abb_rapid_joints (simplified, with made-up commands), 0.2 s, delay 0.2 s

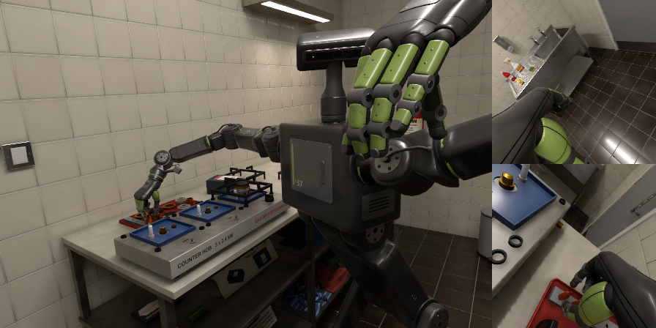R joints 67 91 -82 74 127 -51 -58, 404 -587 917, 0 0 -100, 91 42 0, 13, tips 15 27 124, 15 67 125, 6 43 74, -10 40 66, -22 40 60. L joints 27 115 16 100 115 -90 16, 325 426 1302, 0 0 -100, -100 0 0, 96, tips 15 12 123, 21 -106 124, 4 -106 125, -13 -107 122, -28 -104 102. Torso joints 429. Base. Camera 598 635 1350, -44 -87 -21, -88 46 -6
T_ROB_R: MoveAbsJ [66.9,91.4,-82.3,73.8,126.7,-51.1,-57.9], v10, fine, tool0;
T_ROB_R: g_MoveTo 13.2;
T_ROB_R: Set_thumb [14.8,26.8,124.1];
T_ROB_R: Set_index [15.3,66.8,125.5];
T_ROB_R: Set_middle [5.9,43.3,74.0];
T_ROB_R: Set_ring [-10.2,40.2,66.1];
T_ROB_R: Set_little [-21.5,39.5,59.6];
T_ROB_L: MoveAbsJ [26.6,114.6,15.7,100.3,114.6,-89.7,16.0], v10, fine, tool0;
T_ROB_L: g_MoveTo 96.0;
T_ROB_L: Set_thumb [15.0,12.0,123.1];
T_ROB_L: Set_index [21.1,-105.7,124.2];
T_ROB_L: Set_middle [4.0,-106.2,125.3];
T_ROB_L: Set_ring [-12.5,-106.9,121.5];
T_ROB_L: Set_little [-28.1,-104.4,102.2];
Set_torso [429.5];
Set_base [0.0,0.0,0.0];

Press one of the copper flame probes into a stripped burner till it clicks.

T_ROB_R: MoveAbsJ [66.7,91.3,-82.5,73.8,127.0,-50.7,-58.2], v10, fine, tool0;
T_ROB_R: g_MoveTo 7.4;
T_ROB_R: Set_thumb [14.8,30.8,124.1];
T_ROB_R: Set_index [15.3,61.8,125.5];
T_ROB_R: Set_middle [5.8,43.5,74.2];
T_ROB_R: Set_little [-21.1,39.5,59.3];
Set_base [0.0,0.2,0.0];
